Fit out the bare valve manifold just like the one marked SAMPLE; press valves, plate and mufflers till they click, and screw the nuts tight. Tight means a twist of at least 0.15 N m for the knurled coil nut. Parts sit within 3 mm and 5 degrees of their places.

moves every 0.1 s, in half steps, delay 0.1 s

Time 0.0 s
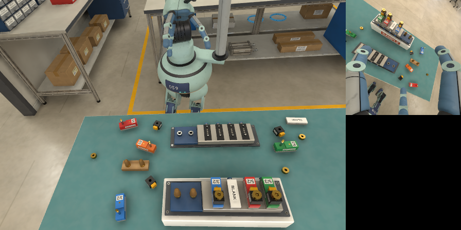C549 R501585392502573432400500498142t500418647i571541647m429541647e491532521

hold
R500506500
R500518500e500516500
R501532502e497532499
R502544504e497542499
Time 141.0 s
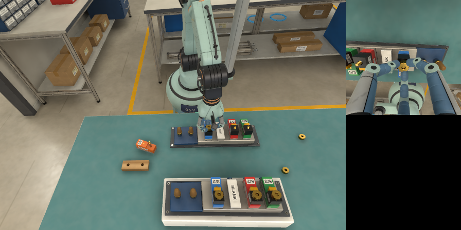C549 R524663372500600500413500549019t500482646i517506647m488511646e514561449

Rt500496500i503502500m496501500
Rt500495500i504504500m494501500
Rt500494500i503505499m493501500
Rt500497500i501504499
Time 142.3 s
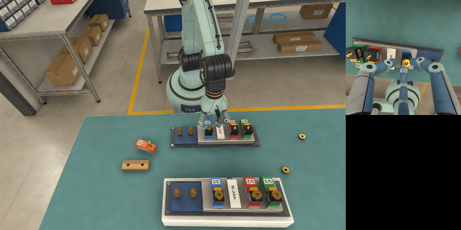C549 R527655371500600495407502537033t500475646i522512647m479513647e514560453

R547496478469450500500
R544502477470450502500
R544506477471448504500m499500500
R543510478472448508500
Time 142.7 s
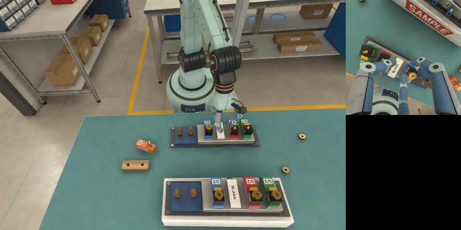C549 R538653365505596474400505498036t500473646i523513647m478514647e513559458

R543510478477446512500
R541510479482446514500
R540512477489444517500
R540512477491444518500
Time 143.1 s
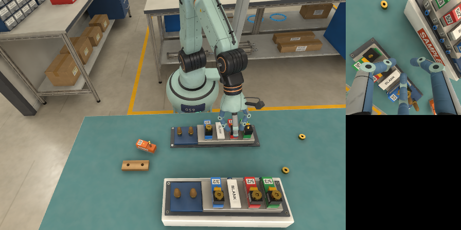C549 R547655360510592461409493459037t500473646i523513647m477513647e513559457

R542514476492444520500
R541514479490444521500
R539512480490444519500
R537514481490444519500
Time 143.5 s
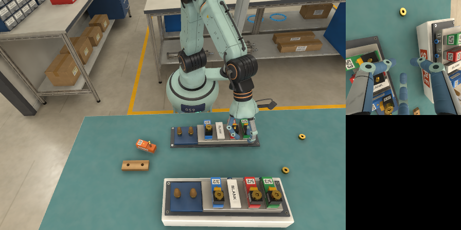C549 R557658354513591461441476423037t500473646i523513647m477513647e517561448

R538514478490444521500
R538514478490446521500
R538514478490444521500
R539516480489444522500
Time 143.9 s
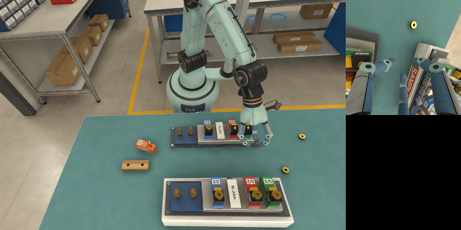C549 R564661350516591460475465410037t500473646i523513647m477513647e519563443

R538516478488444520500
R538516478490444521500
R540516477493446522500
R540518477496448522500
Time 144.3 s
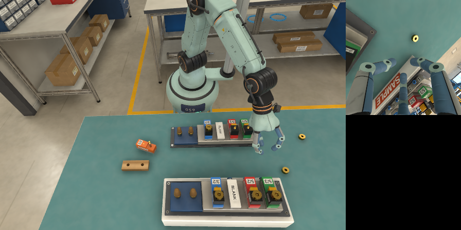C549 R573664346518590461521458412037t500473646i523513647m477513647e524566436

R540520477504446525500
R542520476511446526500
R544522475517448525500
R542524476522450525500
